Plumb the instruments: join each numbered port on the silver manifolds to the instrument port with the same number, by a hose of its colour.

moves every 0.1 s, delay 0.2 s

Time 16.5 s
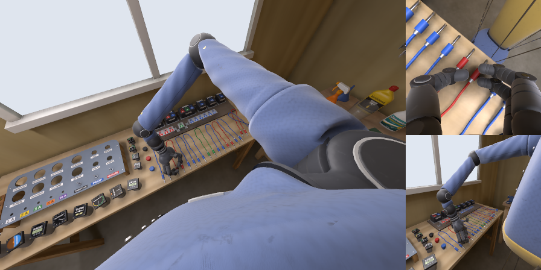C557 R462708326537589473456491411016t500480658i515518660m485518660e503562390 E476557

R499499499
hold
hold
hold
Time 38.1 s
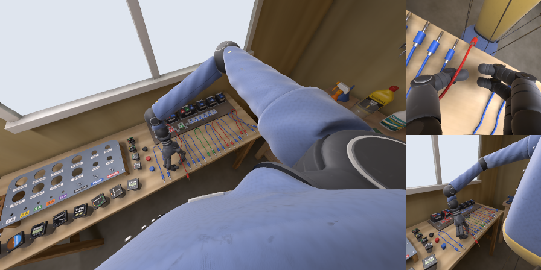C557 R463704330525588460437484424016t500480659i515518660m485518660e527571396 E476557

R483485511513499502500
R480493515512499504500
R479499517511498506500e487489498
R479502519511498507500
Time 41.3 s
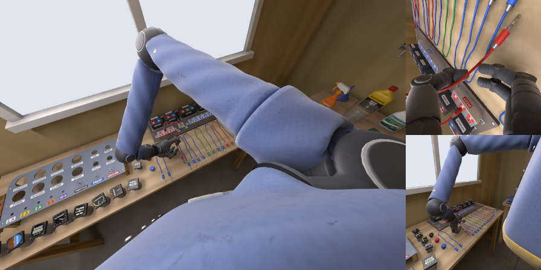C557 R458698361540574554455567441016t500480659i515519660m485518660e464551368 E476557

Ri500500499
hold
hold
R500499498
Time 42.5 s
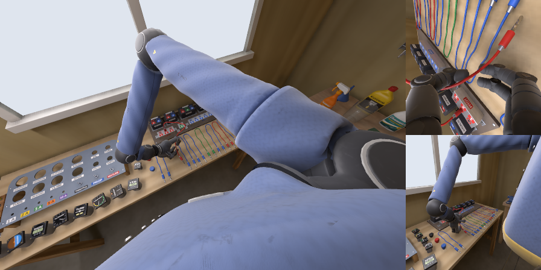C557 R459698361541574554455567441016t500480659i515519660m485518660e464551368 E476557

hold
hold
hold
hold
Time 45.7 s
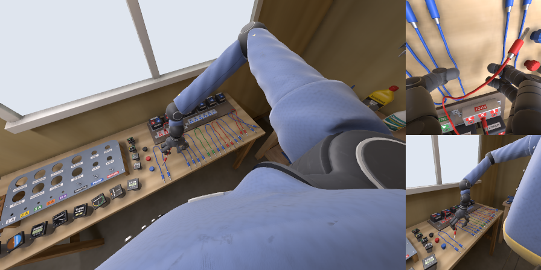C557 R455701355479598503405481474054t500461663i515537665m485537665e550557400 E476557

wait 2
R504499499501500502500t500496508i500509513m500509513
R509499500501499504500t500490514i500508512m500507512
R516500500501498506500t500491511
R519500500501498508500i500503503m500503503e553514495
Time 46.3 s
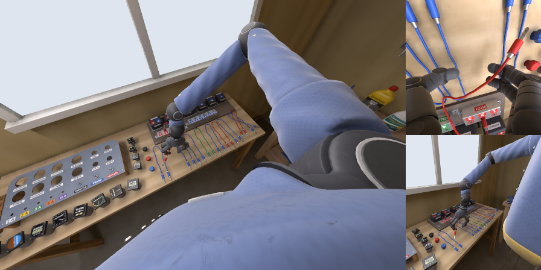C557 R456701355478598504406480474058t500459665i515540669m485540669e552557400 E476557

R519500500499498510500e567520491
R517499499496498512500e576524485
R513496501493497513500e575521481
R510496500490497514500e567515480
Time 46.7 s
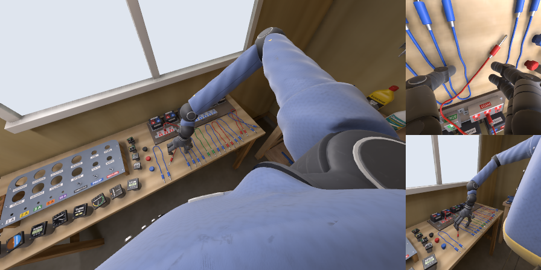C557 R463701355468595503409470471075t500450677i515548678m485548678e572562398 E476557

R507496500489496515500t500498500e557511480
R507496500489496514500
R506497499491497511500t500497501
R504498499494498508500
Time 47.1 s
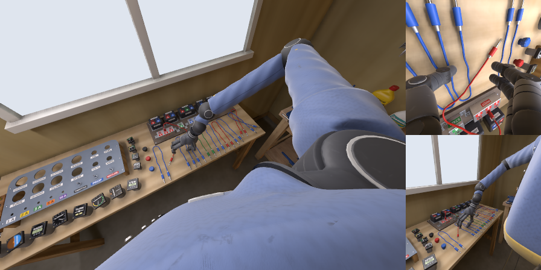C557 R466700355454588492416453472074t500452676i515548678m485548678e597568391 E476557

R501499499496499505500t500496501
R500500498
Rt500495500
hold
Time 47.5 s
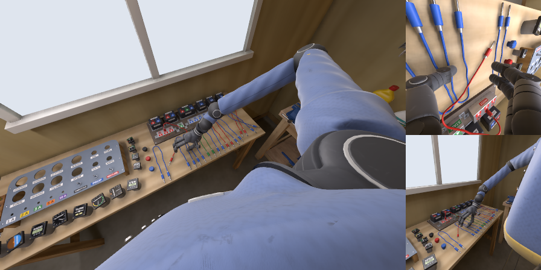C557 R468698356442579481425439474074t500452677i515548678m485548678e607570387 E476557

hold
Rt500494500
Rt500494501
hold
Rt500494501
hold
Rt500493500
Rt500501496i500496497m500496497
R500494498t500508490i500488485m500488485
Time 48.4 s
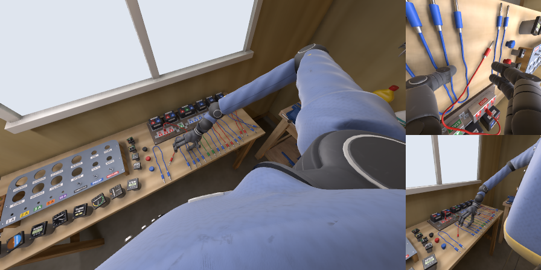C557 R468698356442579481425439474074t500451677i515548678m485548678e608570387 E476557

R498487497499499499500t500512485i500487483m500487483
R492482494498498495500t500513486i500489487m500489487
R487483490495496490500t500509492i500490495m500490495
R483489488494495487500i500490499m500490499e452479521
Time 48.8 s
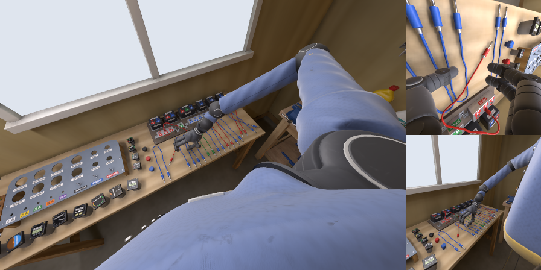C557 R468696355442579480425439474054t500459667i515536665m485536665e609569387 E476557

R482495487494495486500t500503499i500488500m500488500
R483498487494495485500t500504500i500495500m500495500
R484497487493495485500t500505500i500495500m500495500
R484498487493495485500t500507500
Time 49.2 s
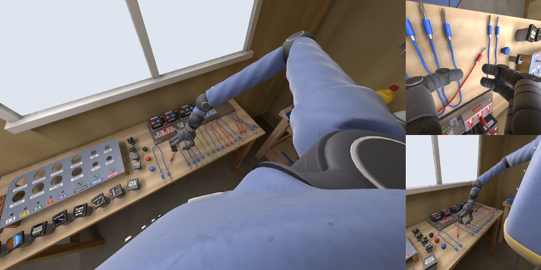C557 R463691351456585471418449474033t500469658i515524660m485524660e591562394 E476557

R484498486494495485500t500505500
R483498486494496485500t500504500
R482500487495496486500t500504500e439494504
R483507488495497487500t500502499i500497499m500497499
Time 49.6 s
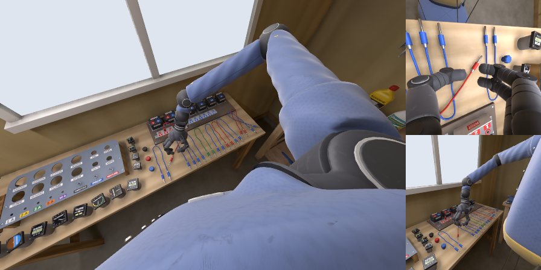C557 R457691346477589460411464473021t500476659i515519660m485519660e567558399 E476557

R486515489496497488500t500502500i500499500m500499500
R492523492497498492500
R496527496499499496500i500501500m500501500
R500523498
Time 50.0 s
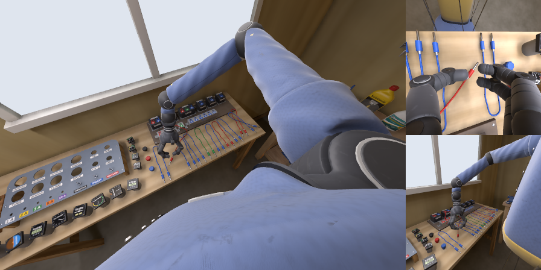C557 R451694341496588453407480471016t500479658i515518660m485517660e545558400 E476557

R500515499e494509498
R499507498
hold
hold
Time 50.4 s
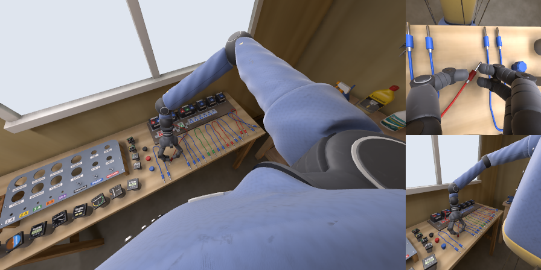C557 R450704340499588452406483470016t500479659i515518660m485518660e538564398 E476557

R500498500
hold
R500499499
R500500499
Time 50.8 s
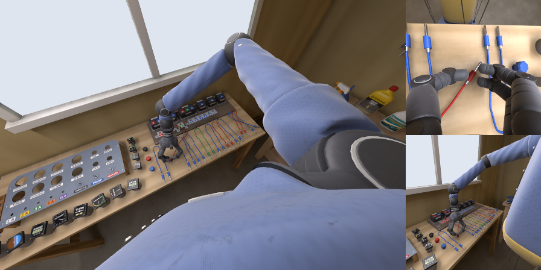C557 R450705340499588452406483470016t500479659i515518660m485518660e538565398 E476557

R501502501500501500500
R501503502
R501504501500501500500
R500504500
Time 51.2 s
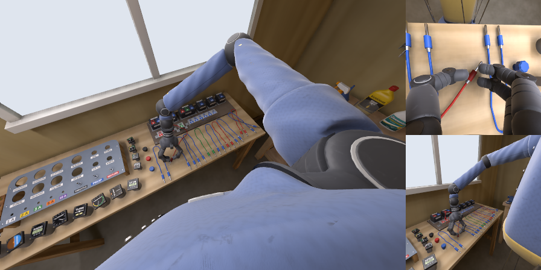C557 R450705340499588452406483470016t500479659i515518660m485518660e539565398 E476557

R500504499
R500504499
R500504498
R500504498
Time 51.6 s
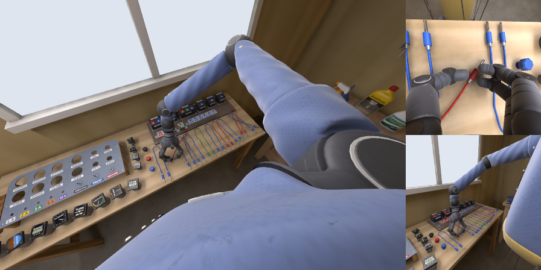C557 R451707341498588452406482471016t500479659i515518660m485518660e539567398 E476557

R499504498
R499504499
R500498499
hold
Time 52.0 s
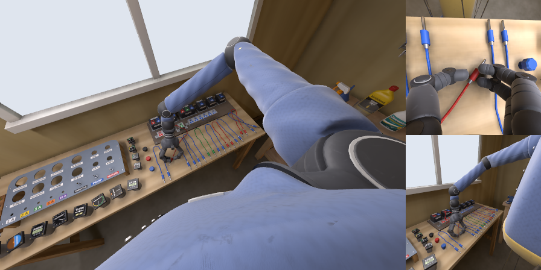C557 R451709341498588452406482471016t500479659i515518660m485518659e539568398 E476557

hold
hold
hold
hold
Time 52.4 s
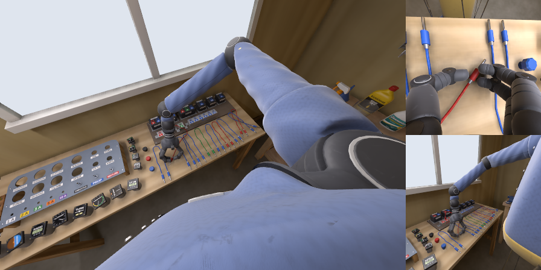C557 R451709341498588452406482471016t500480659i515518660m485518660e539568398 E476557

R500499499t500505500i500495500m500495500
hold
Rt500505500i500495500m500495500
R499500499t500504500i500495500m500495500
Rt500501500i500495500m500500501
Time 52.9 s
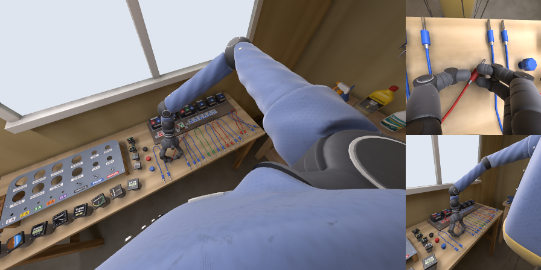C557 R451709341498588452406482471008t500484659i515514660m485515660e539568398 E476557

Rt500498500i500495500m500501500
Rt500501499i500500499m500499500
Rt500504497i500499498m500496498
Rt500508496i500496498m500493498
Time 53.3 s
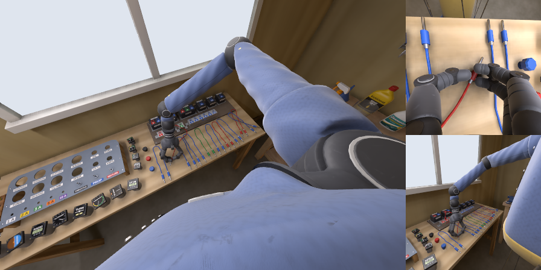C557 R451709341498588452406482471005t500484659i515509660m485514660e539568398 E476557

Rt500509495i500495497m500492496
Ri500496498
Rt500508496i500498500m500490496
Ri500500501
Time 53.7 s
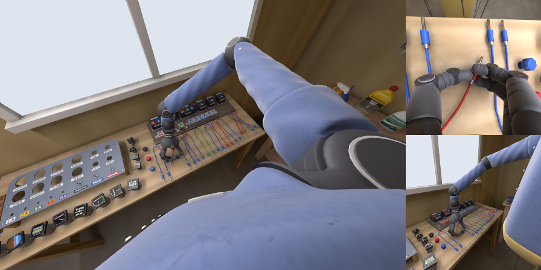C557 R451709341498588452406482471000t500487658i515505657m485514660e539568398 E476557

hold
R500501498m500491496
hold
R500500499
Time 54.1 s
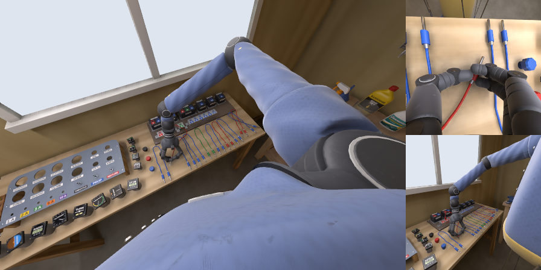C557 R451709341498588452406482471000t500488658i515504656m485514660e539568398 E476557

hold
Ri500502502m500489495
hold
hold
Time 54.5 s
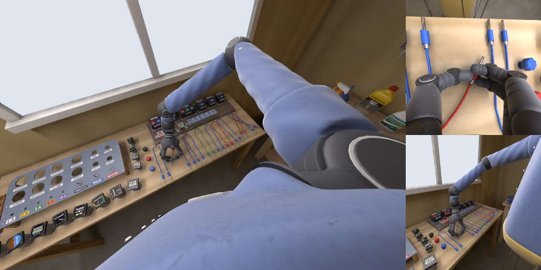C557 R451709341498588452406482471000t500488658i515504657m485514660e539568398 E476557

hold
R500488498502499500500
R501473499504497500500
R505457505507493500500e499461504
R513451512510488500500t500506496i500503502e499449504
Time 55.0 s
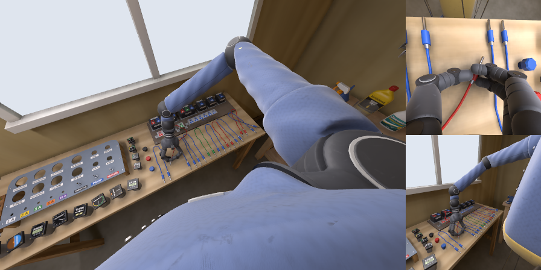C557 R451707341498588453406483471000t500488658i515504657m485514660e539567398 E476557

R525460524513484500500t500507495i500502502m500489494e503448503
R537474535515482501500e512453501
R542481542516482502500e520458500
R544483544517481503500m500488493e528464499
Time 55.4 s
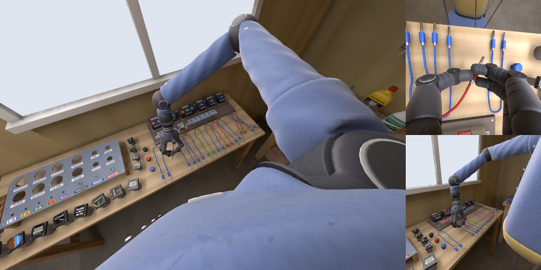C557 R457691347504594466412487454000t500488658i515504657m485514660e541549400 E476557

R543484543517481504500e537467499
R540484543516481506500e548474497
R526478547516480507500e556489496
R512475551517480508500e556499494
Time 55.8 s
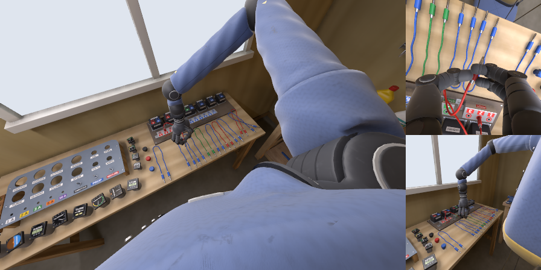C557 R475683366505599490428496431000t500488658i515504657m485514660e553532399 E476557

R497472552516481509500t500506496i500503503m500489493e554507494
R487470552515481511500t500507496m500488493
R483470553514482512500
R482471553513482513500e545499488
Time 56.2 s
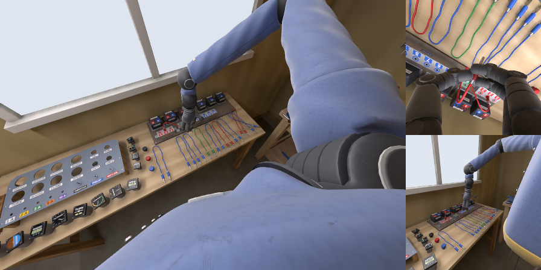C557 R481673388492599512451507413000t500488658i515504657m485514660e575529397 E476557

R481473553512481514500t500507495e546505487
R479478555511481515500e542512488
R476493555510481516500e534522491
R474511554509482516500e520532496
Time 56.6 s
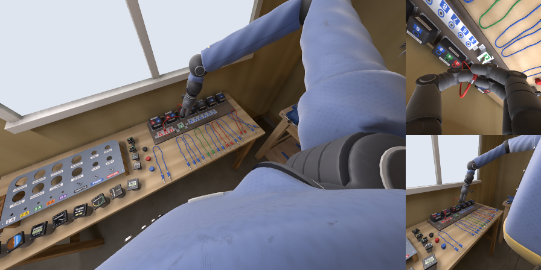C557 R473662411471592524474517405000t500488658i515504658m485514661e593528393 E476557

R476529547506486513500
R479539538504491510500
R485537524
R491527512
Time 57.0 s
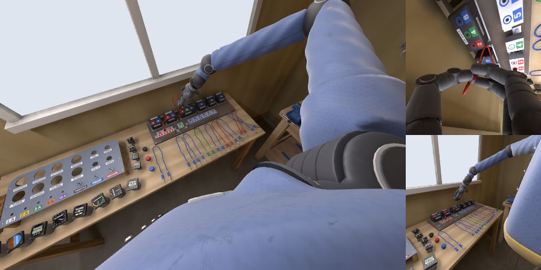C557 R463665433448582524494524403000t500488658i515504658m485514660e599538392 E476557

R495512503
R498503499t500505496i500505503e497505501
Rt500504497i500506504m500490493e497500501
hold
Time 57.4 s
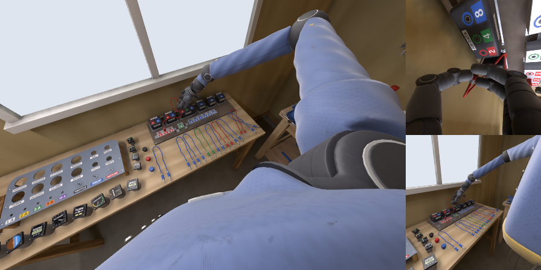C557 R459677440443579523497526403000t500488658i515504658m485514660e595548393 E476557

hold
Ri500503503
hold
hold
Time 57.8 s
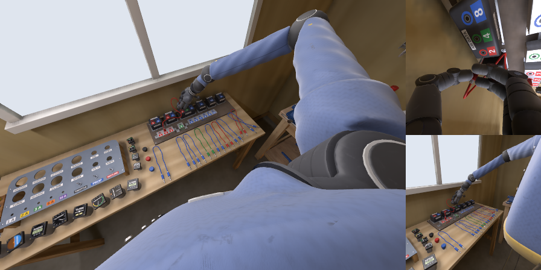C557 R459677441443579523496526403000t500488658i515506658m485514660e595548394 E476557

hold
hold
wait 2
R499503499
R498507499
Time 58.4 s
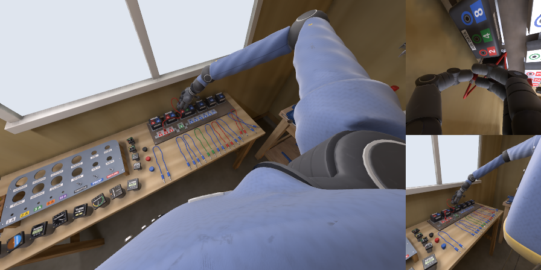C557 R459677441443579523496526403000t500488658i515506659m485514660e595548394 E476557

R497510500
R497509500
R496506500
R495503499
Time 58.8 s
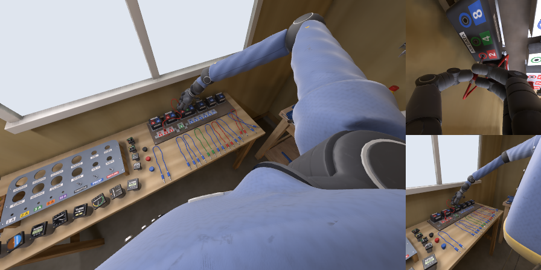C557 R458681441443579523496526403000t500488658i515506659m485514660e593550394 E476557

R495502499
R496502498
hold
Rt500505497m500489493
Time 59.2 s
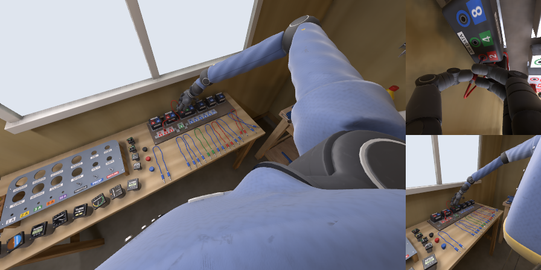C557 R457683441443579523496526403000t500487658i515506658m485514660e591552394 E476557

Rt500506496i500503503m500488492
R499500499t500507496m500487492
R501499498
R504498497
R506497497t500506496i500504503m500488492
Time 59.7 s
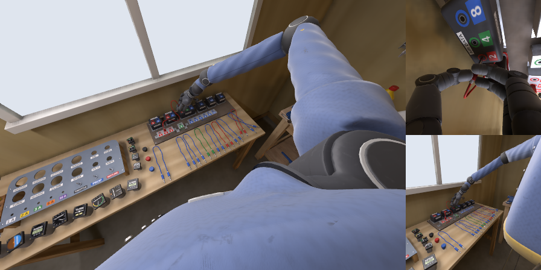C557 R456683441443579523496526403000t500487658i515505658m485514660e591552395 E476557

R506498496t500504498m500490494
R506499496
R506500497t500505497i500496497m500489493
R505500498t500506496i500495496
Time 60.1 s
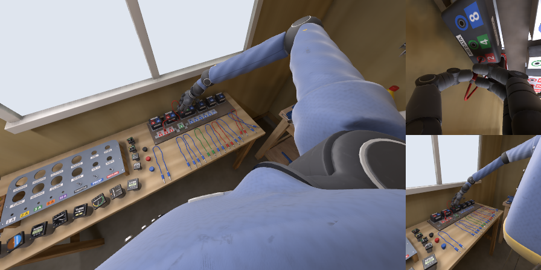C557 R459683440443579523496526403001t500487658i515508660m485514660e593552394 E476557

R504500498t500508495i500495496m500488492e505508498
R503500498
hold
hold
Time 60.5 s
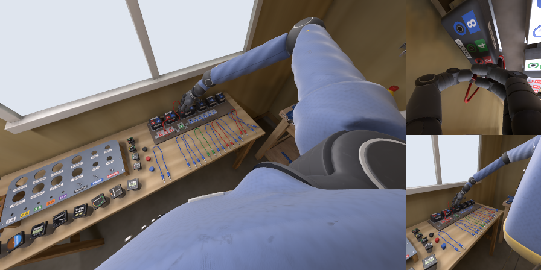C557 R461684440443579523496526403000t500487659i515504657m485514660e596553393 E476557

hold
hold
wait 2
Rt500509494m500490496
R499500499t500514490i500495497m500485493
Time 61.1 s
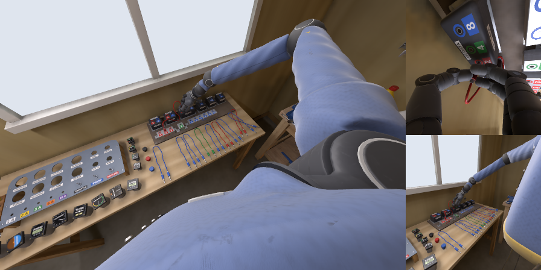C557 R461684440443579523496526403000t500487659i515503656m485515660e596554393 E476557

R499502499t500519486i500491494m500481489
R500503499t500516488i500494496m500482489
R500505498t500519487i500492496m500479488
R501506498
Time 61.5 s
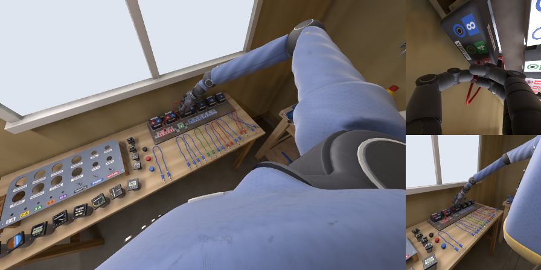C557 R461684440443579523496526403000t500488658i515501655m485515661e596554393 E476557

R501507498
R501507498
R500506498
R501506498499499496500
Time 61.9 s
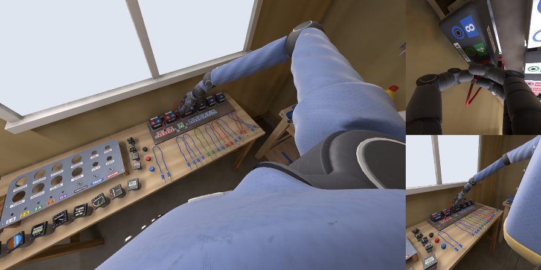C557 R461686440443579523496526403000t500489658i515500656m485515661e596555393 E476557

R501508498497499491500
R500509498495500488500
R501510498495500486500
R502511498495500486500
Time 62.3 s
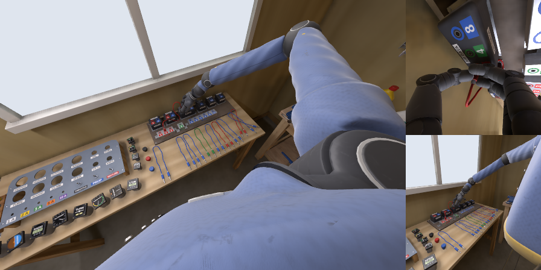C557 R460687441446581522498525403000t500489657i515500656m485515661e592554395 E476557

R503512498495500486500
R504514497496501489500
R503512498
R503510498499500498500
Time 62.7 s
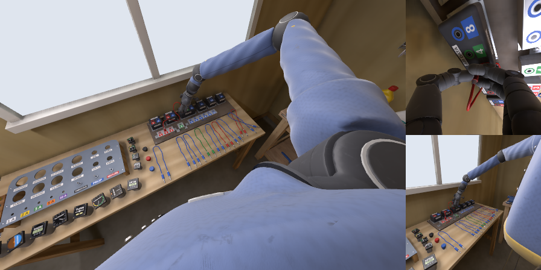C557 R461689441460590516501518402000t500489657i515500655m485515660e580549398 E476557

R503511499
R503513499500500499500
R502514499
R502514498
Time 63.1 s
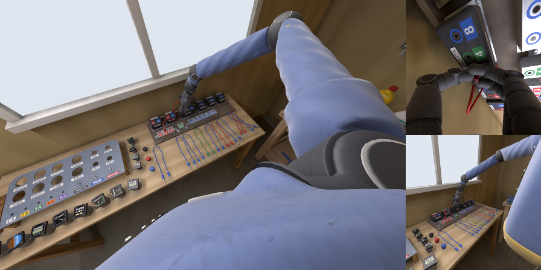C557 R460690441463592514501516401000t500490656i515500655m485515660e577550399 E476557

hold
hold
R503509498t500511494i500496498m500486495
R504505497t500503498i500499499m500496499
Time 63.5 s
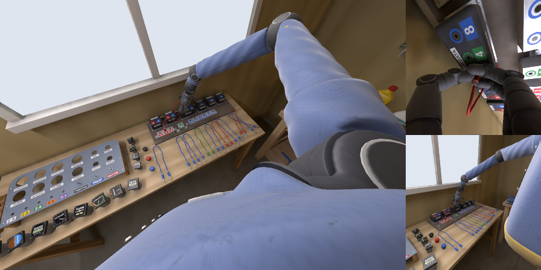C557 R460691442464592514501516401000t500490655i515499655m485515659e576550399 E476557

Rt500499500i500501500m500500501
R504503497t500498500i500503500m500502500
R508493495t500497500i500504501m500503500
R514482492t500495501i500509502m500504500
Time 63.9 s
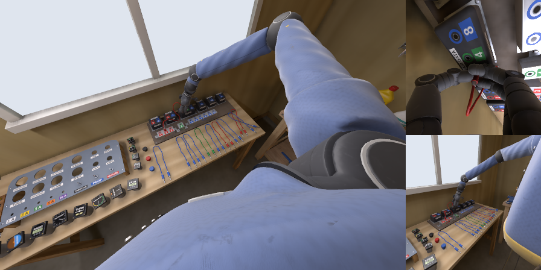C557 R461691441464592514501515401000t500488656i515499654m485516660e577550398 E476557

R523466487t500495502i500515504m500505500
R529459479t500496502i500513504m500502500e536475491
R529463469500502497500t500497501i500509503m500498500e530473491
R524475459498505493500t500498501i500505502e514480495
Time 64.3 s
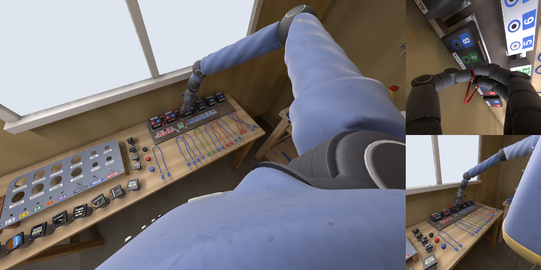C557 R467684437465592514501516401008t500484657i515508656m485521660e585545396 E476557

R513492449496508489500e491489502
R504504444495510487500e469493508
R500512441494512485500e456498511
R500511441494512485500e454499510
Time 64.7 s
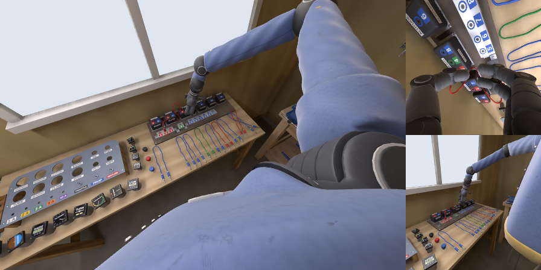C557 R476675419475596515494513401015t500480658i515518660m485519660e591537394 E476557

R501510440493512486500e450502509
R502511439492512486500e450506508
R501510440492513486500e450508507
R500512440491513486500e450513505
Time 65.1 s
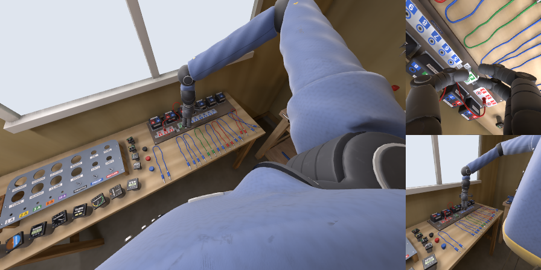C557 R478679395495600509479507403015t500480658i515518660m485519660e575535398 E476557

R500512440491513486500
R500511441490513487500
R500511440490513488500
R500511440489513488500
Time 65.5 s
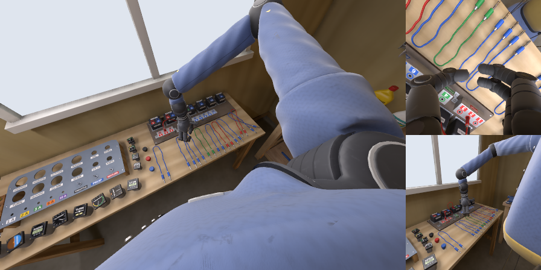C557 R480684370514599496462502408015t500480658i515518660m485519660e555539400 E476557

R501512440489513489500e471527499
R500514443489512490500
R500525454490510492500
R500536467492508494500
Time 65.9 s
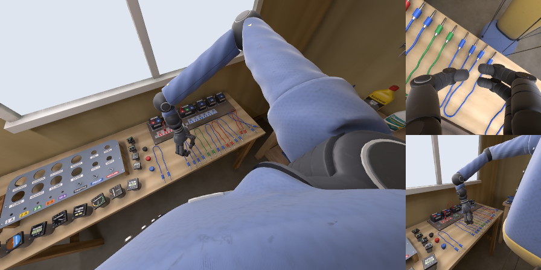C557 R481688346526594478445496417015t500480658i515518660m485519660e542548400 E476557

R500537481
R500527492e495521496
R499513498
hold
